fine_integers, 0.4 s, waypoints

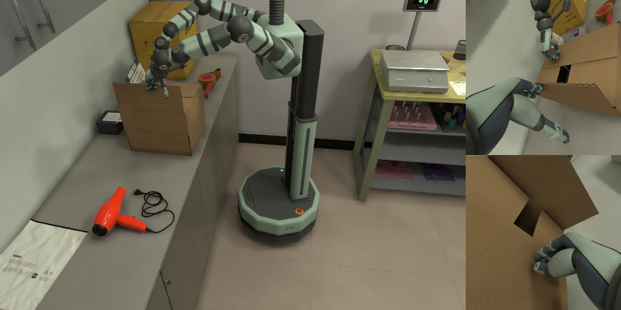R 625 -43 1066, 3 2 -100, 64 76 4, 4, tips 12 31 104, 18 47 106, 4 47 105, -11 48 102. L 594 203 1173, -1 0 -100, -54 84 0, 81, tips 12 10 103, 17 -86 105, 3 -89 105, -10 -90 102. Base. Camera 499 1515 1895, -11 -76 -64, -98 18 -4
62456,-4329,106616,10700,29305,473,376,1230,3083,10422,1767,4695,10556,354,4743,10512,-1080,4766,10213,59387,20269,117303,8755,-30070,25,8060,1232,1037,10327,1745,-8638,10512,347,-8918,10496,-1043,-8992,10242,0,0,0

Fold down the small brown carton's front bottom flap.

62506,-4625,106047,10748,29291,467,0,923,3093,10519,1768,4690,10556,351,4751,10510,-1081,4760,10215,56451,13526,115171,5915,-30836,-15,8060,1301,980,10291,1809,-9003,10422,343,-8957,10578,-1038,-8987,10245,8,19,-1
